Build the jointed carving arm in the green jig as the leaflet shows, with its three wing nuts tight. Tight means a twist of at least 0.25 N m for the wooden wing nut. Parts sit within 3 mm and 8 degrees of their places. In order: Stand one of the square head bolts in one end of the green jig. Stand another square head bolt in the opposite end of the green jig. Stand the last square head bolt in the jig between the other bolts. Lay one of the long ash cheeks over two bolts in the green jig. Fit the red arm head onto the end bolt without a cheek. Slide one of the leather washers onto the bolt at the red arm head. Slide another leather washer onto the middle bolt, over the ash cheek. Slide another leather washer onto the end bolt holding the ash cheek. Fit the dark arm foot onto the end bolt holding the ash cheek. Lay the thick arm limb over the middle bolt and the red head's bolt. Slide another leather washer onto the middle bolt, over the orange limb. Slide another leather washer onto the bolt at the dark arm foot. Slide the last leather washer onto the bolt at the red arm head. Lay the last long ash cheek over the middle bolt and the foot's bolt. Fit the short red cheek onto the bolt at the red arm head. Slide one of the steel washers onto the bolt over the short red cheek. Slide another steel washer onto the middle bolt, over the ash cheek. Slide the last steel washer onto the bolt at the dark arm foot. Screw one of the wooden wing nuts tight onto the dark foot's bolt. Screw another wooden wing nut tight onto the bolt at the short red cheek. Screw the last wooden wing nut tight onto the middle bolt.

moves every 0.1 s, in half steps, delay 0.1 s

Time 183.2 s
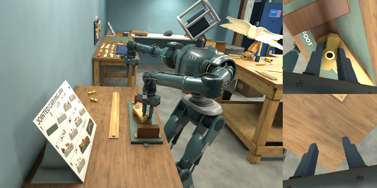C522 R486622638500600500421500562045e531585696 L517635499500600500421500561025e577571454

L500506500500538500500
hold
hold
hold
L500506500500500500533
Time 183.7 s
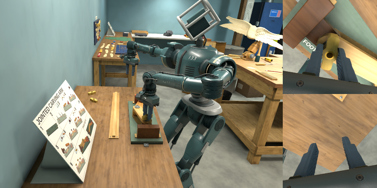C522 R486622638500600500421500562045e531585696 L517635499500600500436500577025e577572454

hold
hold
hold
hold
hold
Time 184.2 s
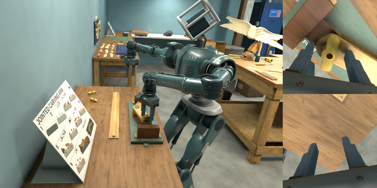C522 R486622638501600500421500562045e531585696 L517636499500600500436500577058e577572454

L515500504500496500500e508490497
L544500511500486500500
L561500504501480502500
L562500484501480502500
L544500465502480499500
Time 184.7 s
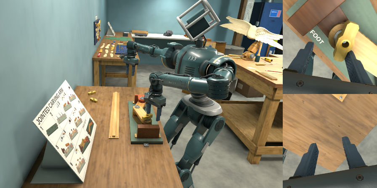C522 R486622638500600500421500562045e531586696 L528636499498600501427498569058e585571450

L522502451501478497500
L497502449499478498500
L476500454499478498500
L458500470500478500500
L444500492500480500500
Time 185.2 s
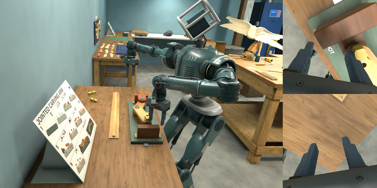C522 R486622638500600500421500562045e531586695 L526636488500600501415499553058e590572449

L447500519498480501500e447494519
L461500546498478501500e447492522
L483500560499478503500e459496518
L505500564501480502500e473496514
L529500557500480500500e491500504
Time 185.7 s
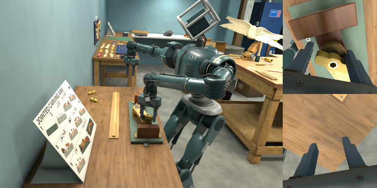C522 R486622638501600500421500562045e531585696 L519636499499600501406499535058e578571453

L548500545500480500500e507502495
Re500506500 L556500522500480500500e525498488
L556502491502480499500
L546502464501478497500
L524498450502478499500
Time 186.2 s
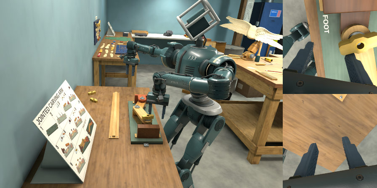C522 R486622638501600500421500562045e531586695 L532636502499600501401499516058e586571450

L500500450500480500500
L476500451499478498500
L458500466499478498500
L444500492500480500500
L443500519498480501500
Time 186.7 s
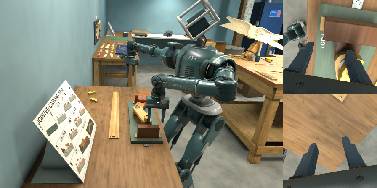C522 R487622638500600500421500562045e531585695 L525636492500600501400500496058e586572450

L454500543498478501500e442496525
L476500560499478503500e453494523
L496500565501480502500e461492521
L519502560500480500500e477494513
L540500545500480500500e497498502
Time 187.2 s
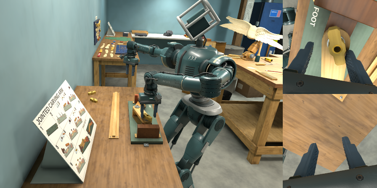C522 R486622638501600500421500562045e531586695 L520636507500600500403500476058e574570456

L553500522501480502500
L556502493502478499500
L545502470502478499500
L526500453500480500500
L503500447499480498500
